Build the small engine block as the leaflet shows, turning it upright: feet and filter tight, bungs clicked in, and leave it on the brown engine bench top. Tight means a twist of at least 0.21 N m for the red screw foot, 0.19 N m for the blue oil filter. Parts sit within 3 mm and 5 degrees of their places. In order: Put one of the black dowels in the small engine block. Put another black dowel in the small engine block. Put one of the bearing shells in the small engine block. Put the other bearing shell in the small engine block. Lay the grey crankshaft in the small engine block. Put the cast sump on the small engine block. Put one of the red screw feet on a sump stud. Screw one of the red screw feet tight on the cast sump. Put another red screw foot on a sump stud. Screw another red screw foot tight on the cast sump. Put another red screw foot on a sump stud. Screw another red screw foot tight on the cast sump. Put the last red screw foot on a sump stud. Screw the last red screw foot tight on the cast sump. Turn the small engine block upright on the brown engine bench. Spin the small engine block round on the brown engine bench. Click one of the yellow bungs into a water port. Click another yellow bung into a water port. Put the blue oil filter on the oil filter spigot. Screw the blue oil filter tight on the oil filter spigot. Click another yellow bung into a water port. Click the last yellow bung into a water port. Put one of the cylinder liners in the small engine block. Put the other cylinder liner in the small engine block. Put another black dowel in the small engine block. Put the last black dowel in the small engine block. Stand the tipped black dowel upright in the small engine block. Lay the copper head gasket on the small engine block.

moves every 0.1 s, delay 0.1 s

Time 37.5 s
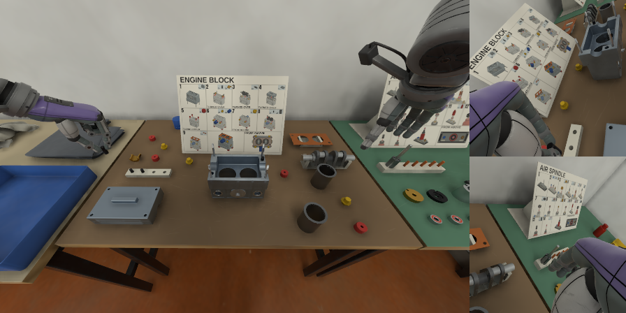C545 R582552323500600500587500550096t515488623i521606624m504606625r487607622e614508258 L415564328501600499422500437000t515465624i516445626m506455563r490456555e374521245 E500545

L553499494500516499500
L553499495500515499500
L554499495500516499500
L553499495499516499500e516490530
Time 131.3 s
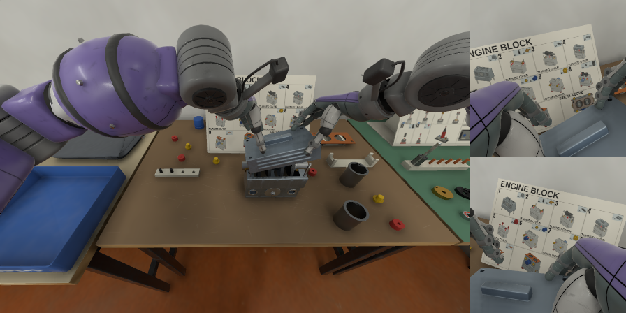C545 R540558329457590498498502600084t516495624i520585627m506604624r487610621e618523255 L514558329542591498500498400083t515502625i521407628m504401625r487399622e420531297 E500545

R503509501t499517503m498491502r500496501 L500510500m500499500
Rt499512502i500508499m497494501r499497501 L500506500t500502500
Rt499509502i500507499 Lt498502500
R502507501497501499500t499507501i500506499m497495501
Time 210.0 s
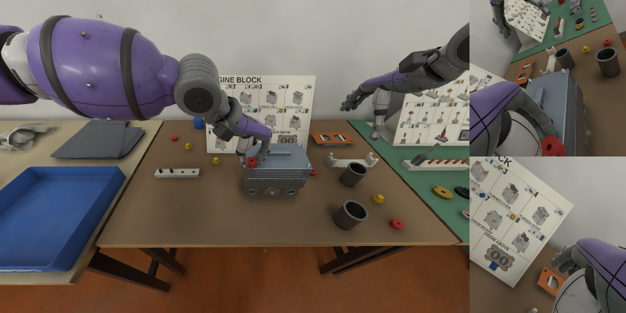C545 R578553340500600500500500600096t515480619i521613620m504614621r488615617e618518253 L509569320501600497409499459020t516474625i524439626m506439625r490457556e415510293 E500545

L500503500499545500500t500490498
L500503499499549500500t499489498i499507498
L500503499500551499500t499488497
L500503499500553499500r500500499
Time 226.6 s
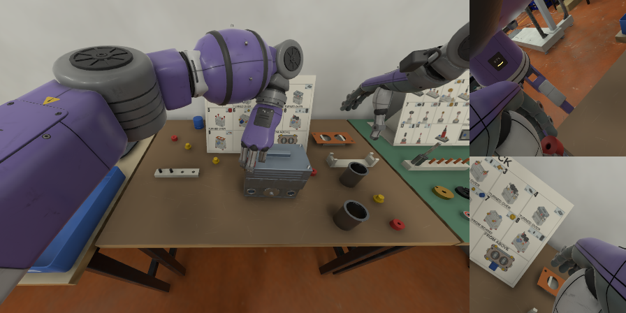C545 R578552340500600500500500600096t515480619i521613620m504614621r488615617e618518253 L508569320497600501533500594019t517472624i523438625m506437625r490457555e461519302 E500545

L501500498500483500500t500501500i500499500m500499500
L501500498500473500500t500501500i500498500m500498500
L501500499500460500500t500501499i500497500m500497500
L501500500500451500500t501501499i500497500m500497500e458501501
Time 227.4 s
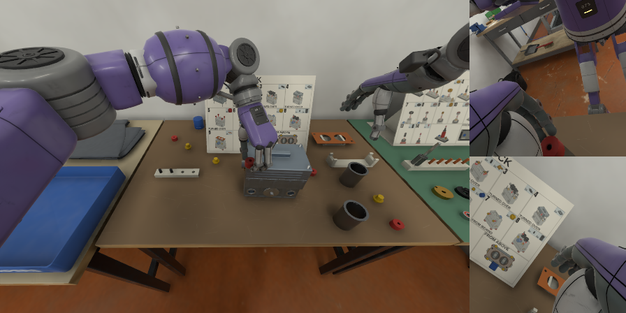C545 R578552340500600500500500600096t515480619i521613620m504614621r488615617e618518253 L509569319496600498440499580029t517477624i523433625m506433625r490457555e438519302 E500545

L500499501500446499500t499499500r500502506
L500499501500447499500i500498501r500503507e467471482
L500499501500451499500r500502506
L500499501500455499500t499499500r500501505
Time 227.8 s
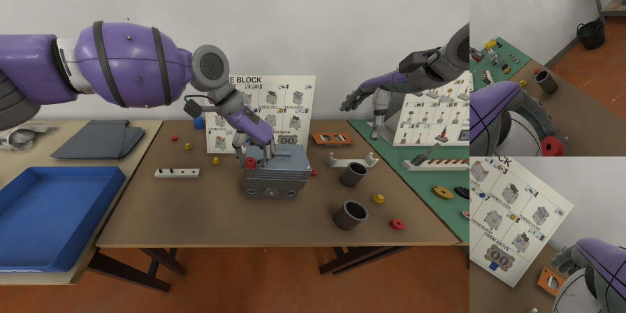C545 R578553340500600500500500600096t515480619i521613620m504614621r488615617e618518253 L509569320498600497401498514030t516476624i523432625m506431625r490459561e421510296 E500545

L500499500500461499500e507449482
L500499500500467499500
L500499500500471500500e526451482
L499500500500473500500e524466487
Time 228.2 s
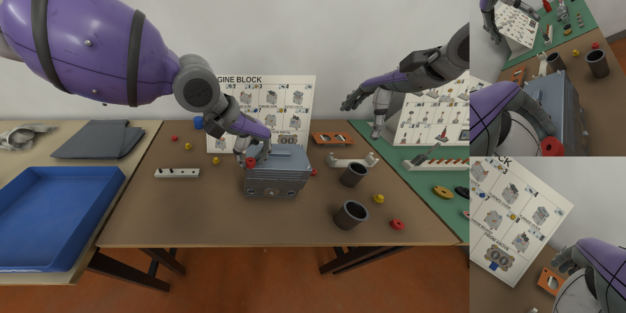C545 R578552340500600500500500600096t515480619i521613620m504614621r488615617e618518253 L509569320501600497410499457030t515476624i523431626m506431625r490460566e422490288 E500545

L499501500500470500500e512487495
L499501500500465500500e501510507
L500500501500460500500e500522515
L500498502501455500500e508527520
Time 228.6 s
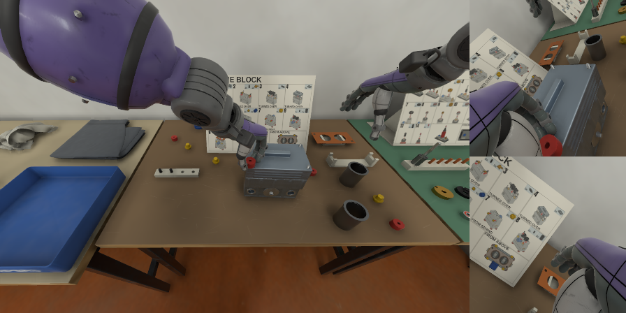C545 R578552340500600500500500600096t515480619i521613620m504614621r488615617e618518253 L508569320502600497437499423030t515476624i523431626m506431625r490460566e428484286 E500545

L500499501500450500500
L500500501500446500500e539509514
L500500500500445501500e545510513
L499500499500445501500
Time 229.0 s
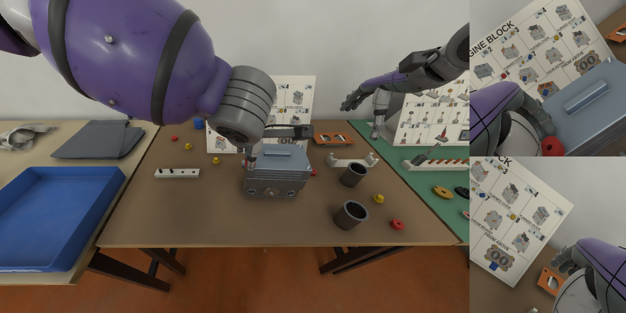C545 R578552340500600500501500600096t515480619i521613620m504614621r488615617e618518253 L508569320504600500512499401030t515476624i523431626m506431625r490460566e441492294 E500545

L499500499500446501500
L499501498500445501500
L500501498499445501500e537520506
L501501498499447500500e525539512
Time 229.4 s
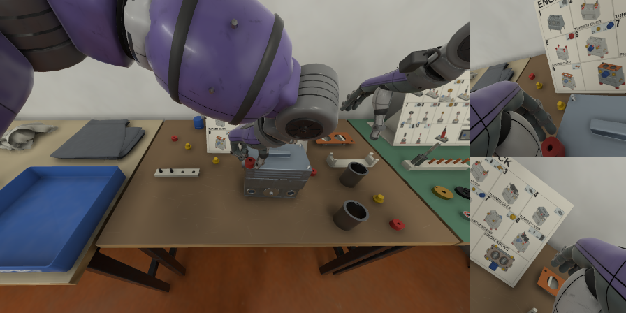C545 R578552340500600500500500600096t515480619i521613620m504614621r488615617e618518253 L508569320503600504579500439030t515476624i523431626m506431625r490460566e458498297 E500545

L500501498499448500500e519543512
L499501499499464501500
L500501499500485501500
hold
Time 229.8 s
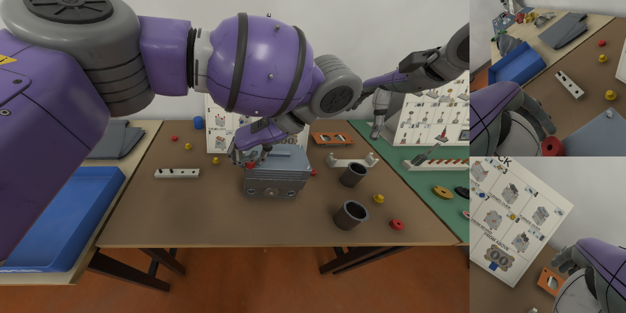C545 R578553340500600500500500600096t515480619i521613620m504614621r488615617e618518253 L508569320501600504600499494030t515476624i523431626m506431625r490460566e463509300 E500545

hold
hold
hold
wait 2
L500500501499503500500t500496500i500505500m500503500
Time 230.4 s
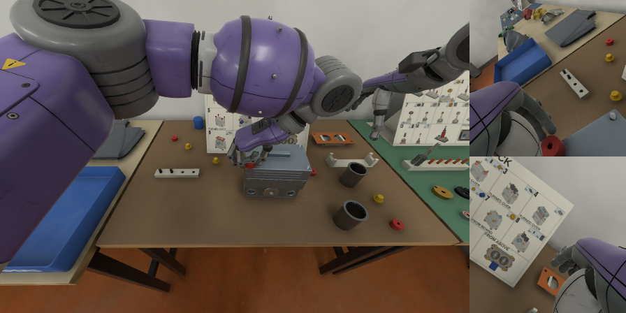C545 R578553340500600500500500600096t515480619i521613620m504614621r488615617e618518253 L508569320500600504600500496030t515476624i523431626m506431625r490460566e463509300 E500545

L500500502499507500500t500495500i500506500m500504500
L499499501500517500500i500506500m500504500
L499499501501527500500t500499500i500501500e488487498
L499500501500539500500t501492498i500503499m500502499e482482497
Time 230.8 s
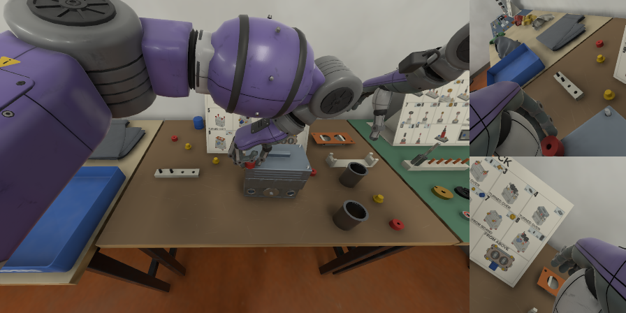C545 R578553340500600500500500600096t515480619i521613620m504614621r488615617e618519253 L508569320501600504598500479023t515474625i523437626m506435625r490460566e460507299 E500545

L499500501500549500500t501483495i499507497m500505497r500500497
L499500500500552500500t501475492i499511496m500509496e467488498
L499500500500553500500t500475492r500500497
L499499501500554500500t500474491i499511496m500509497r500500497e454495496
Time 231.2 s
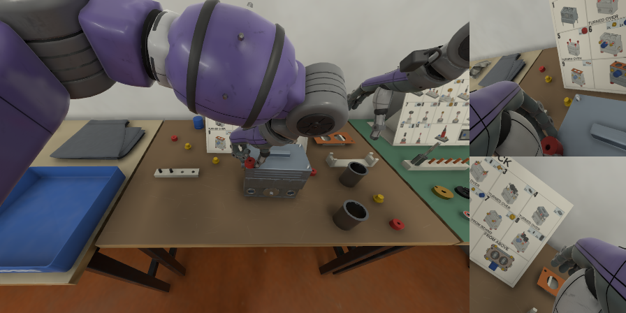C545 R578552340500600500500500600096t515480619i521613620m504614621r488615617e618518253 L508569320503600502560500420019t517472624i523438625m506437624r490460563e447501299 E500545

L499499501500554500500t500475491m500508497
L499500501500553500500t500477492i498510497r500500497e449504492
L499500501500553499500t500479493i498509497m500507497r500499497
L499500501499554499500t499481494i498508498m500506498e453511488
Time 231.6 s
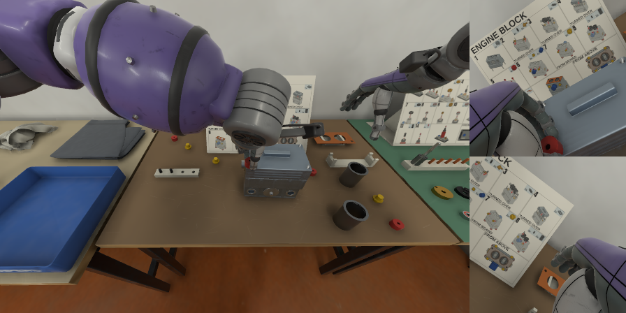C545 R578552340500600500500500600096t515480619i521613620m504614621r488615617e618518253 L508569320503600499487500401018t518471624i524439625m506437624r490460560e427503296 E500545

L499500501500554499500t499482494i498507498r500499498
L500500502500548499500t499483495m499506498r500499498
L500500502500542499500t499484495m499505498
L500500502500539499500t499485495r500499499
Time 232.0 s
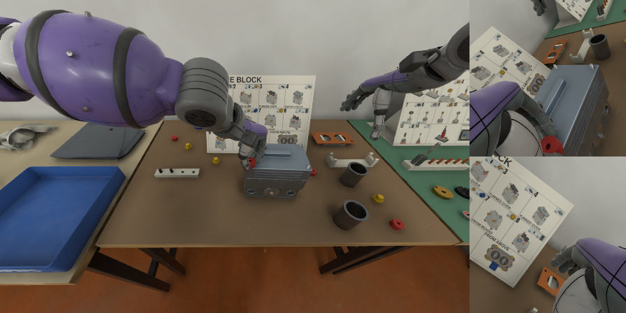C545 R578552340500600500500500600096t515480619i521613620m504614621r488615617e618518253 L509569320501600497423499436019t517471624i523438625m506437624r490458557e415508293 E500545

L500500502500540499500i500507497r500499499
L501500502500540499500i500507498e503534508
L501500502500543500500
L501500502499548500500t499480494i498508498m500506498
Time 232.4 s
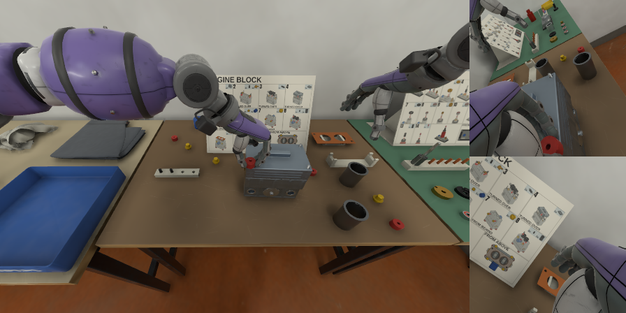C545 R578553340500600500500500600096t515480619i521613620m504614621r488615617e618518253 L508569320500600497401499489019t518472624i524438625m506437624r490457556e416520295 E500545

L501500501499553500500i498509497
L501500501499554499500e544513516
L501500500499554499500
L501500500500554500500t498482494
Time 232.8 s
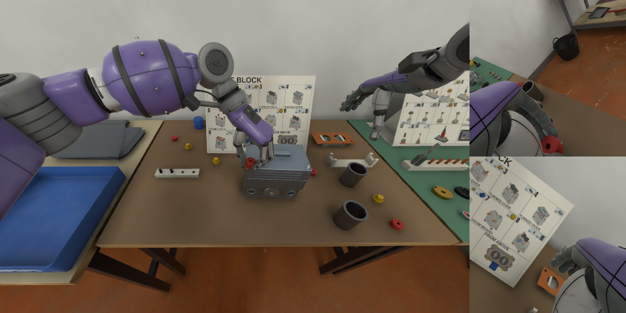C545 R578553340500600500500500600096t515480619i521613620m504614621r488615617e618518253 L508569320497600497415499553019t518471624i524438625m506437624r490457556e428526300 E500545

L502500500500554500500e555497507
L502500499500554501500
L501500499500554501500e550481499
L501500499500553500500t499483495i499508498m500506498e542476496
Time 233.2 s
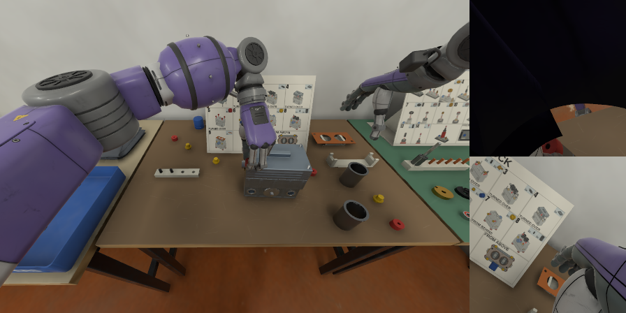C545 R578552340500600500500500600096t515480619i521613620m504614621r488615617e618518253 L508569320497600500488499599019t517471624i524438625m506437624r490457556e454523303 E500545

L501499499500539500500e530481496
L501499499500519501500
hold
Lt499484495i498507497m500505498
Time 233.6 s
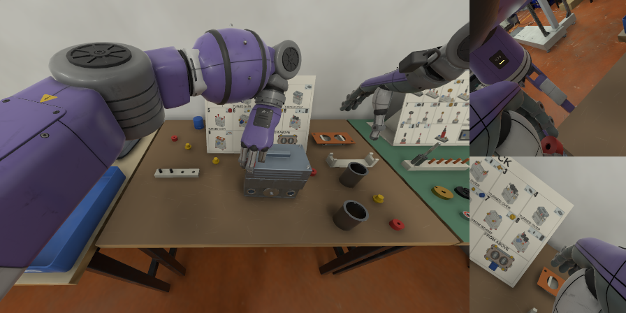C545 R578553340500600500500500600096t515480619i521613620m504614621r488615617e618518253 L508569320497600502532499595019t517471624i524438625m506437624r490457556e461519302 E500545

Lt499485495
Lt499487496i499506498m500504498
L501499498500498500500t499494498i500503499m500502499
L502499498500495500500t501500500i501500500m500500501
L502500499500486500500t500501500i500499500m500499500
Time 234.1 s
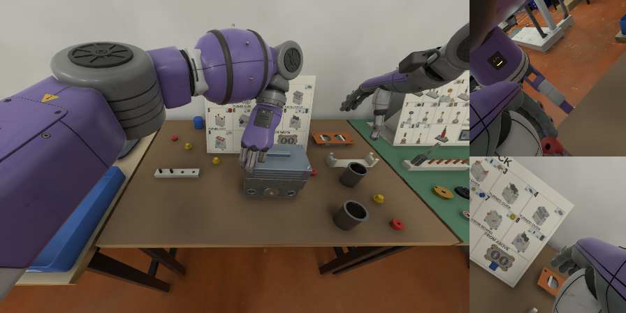C545 R578553340500600500500500600096t515480619i521613620m504614621r488615617e618518253 L508569320497600502532499595020t517472624i524438625m506437624r490457556e461519302 E500545

L501500499500476500500t500501500i500498500m500498500
L501500500499464500500t499501500i500497501m500497500e474502502
L500500500499455500500t500502500i500497500m500496500
L500500501500449500500m500498500e453498499
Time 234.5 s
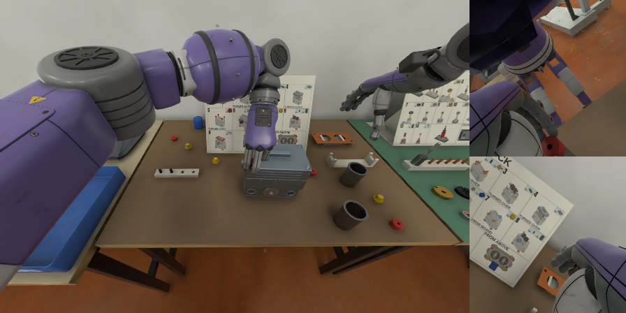C545 R578552340500600500500500600096t515480619i521613620m504614621r488615617e618518253 L508569319496600500491499600025t517475624i524435625m506434625r490457556e451519303 E500545

L500499501500447499500
L500500501500447499500i500497500r500501502e447494492
L500501500500447499500t499500500m500499500r500501505
Re500501500 L500499501500446499500r500501505e454483485
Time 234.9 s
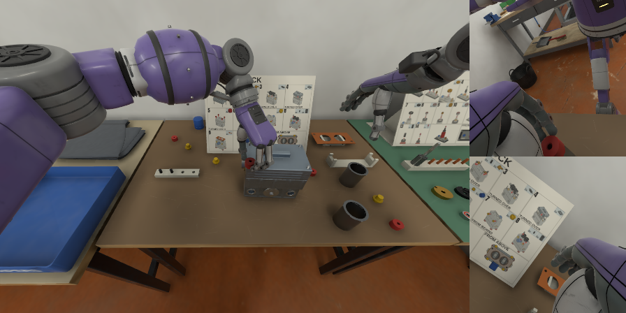C545 R578553340500600500500500600096t515480619i521613620m504614621r488615617e618518253 L508569320496600498425499566028t517476624i524433625m506433624r490458557e430517300 E500545

L500499501500446499500t498499500m500499501r500501506
L500499501500450499500r500501505e473468482
L500500500500455499500r500501504
L500500500500459499500e501451482
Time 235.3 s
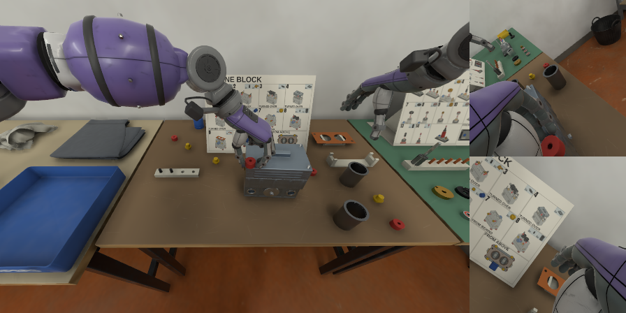C545 R578552340500600500500500600096t515480619i521613620m504614621r488615617e618518253 L509569320499600496400499496029t515475624i524431625m506431625r490459564e419504293 E500545

L500500500500465499500r500500501
L500499500500471500500r500500501
L500499500500474500500e530454482
L499500500500473500500e526466486
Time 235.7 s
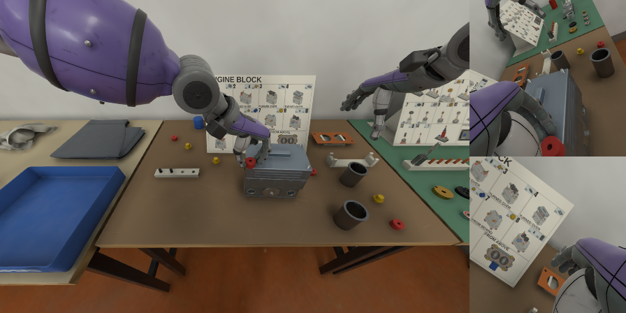C545 R578552340500600500500500600096t515480619i521613620m504614621r488615617e618518253 L509569320501600496411499454029t514476624i524431625m506431625r490460565e424488287 E500545

L499500499500472500500e511489496
L500500501500471500500e499508506
L500500502500470500500e497518512
L500500501500463500500e502524517
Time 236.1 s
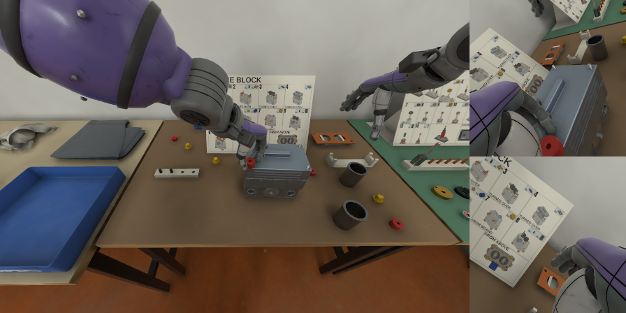C545 R578553340500600500500500600096t515480619i521613620m504614621r488615617e618518253 L508569320502600497436499423029t515475624i524431625m506431625r490460566e430482285 E500545

L500499501501455500500e515522518
L500500500501449500500
L500500500500447501500e537519518
L500500499500447501500
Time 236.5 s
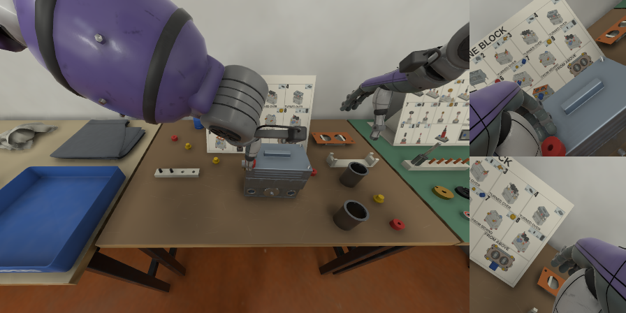C545 R578552340500600500500500600096t515480619i521613620m504614621r488615617e618518253 L508569321504600499493500400030t514476624i524431625m506431625r490460566e435489291 E500545

L499502499499447501500t501499500
L500501499500447501500
L500500499500448501500
L500500499500448500500e530526508
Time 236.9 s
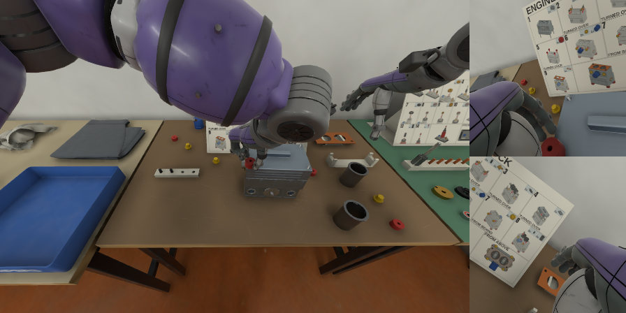C545 R578552340500600500500500600096t515480619i521613620m504614621r488615617e618518253 L508569321504600503565500424030t515477625i524431625m506431625r490460566e452496296 E500545

L500501499499447500500e522536510
L500502499499463501500
L500501499499485501500
hold
